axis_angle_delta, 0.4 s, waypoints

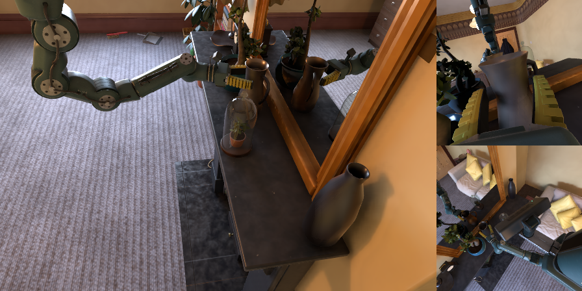R 584 64 1361, 97 -26 0, -26 -96 0, 78. Base. Camera 273 -808 1936, 16 68 -72, 98 -17 6

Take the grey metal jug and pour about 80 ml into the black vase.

position: 1.2 -0.4 0.0; gripper: 7.8
base: 0.0 0.0 0.0
